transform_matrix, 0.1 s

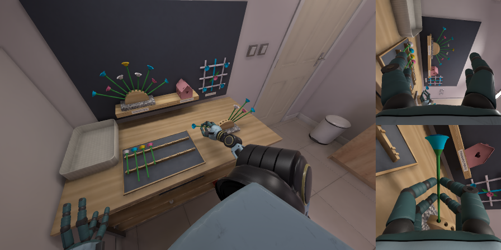R 412 -542 107, 92 -23 -32, 16 -52 84, 4, tips 18 -10 131, 19 10 130, -19 10 132, -19 -9 131. L 397 70 198, 89 -46 6, -2 8 100, 112, tips 19 66 131, 19 -66 131, -19 -66 131, -19 66 131. Base. Head -47 43. Camera 107 -61 652, 50 -53 -69, -73 -68 0
right matrix: 0.363 0.163 0.917 0.412 0.823 -0.517 -0.235 -0.542 0.436 0.841 -0.322 0.107; gripper: 0.004; thumb: 0.018 -0.010 0.131; index: 0.019 0.010 0.130; middle: -0.019 0.010 0.132; ring: -0.019 -0.009 0.131
left matrix: 0.463 -0.023 0.886 0.397 0.884 0.082 -0.460 0.070 -0.062 0.996 0.058 0.198; gripper: 0.112; thumb: 0.019 0.066 0.131; index: 0.019 -0.066 0.131; middle: -0.019 -0.066 0.131; ring: -0.019 0.066 0.131
base: 0.000 0.000 0.000
head: -0.822 0.754

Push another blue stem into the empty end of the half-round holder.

right matrix: 0.379 0.175 0.909 0.403 0.833 -0.493 -0.252 -0.560 0.404 0.852 -0.333 0.094; gripper: 0.001; thumb: 0.019 -0.009 0.131; index: 0.019 0.008 0.130; middle: -0.019 0.005 0.130; ring: -0.019 -0.006 0.130
head: -0.821 0.754
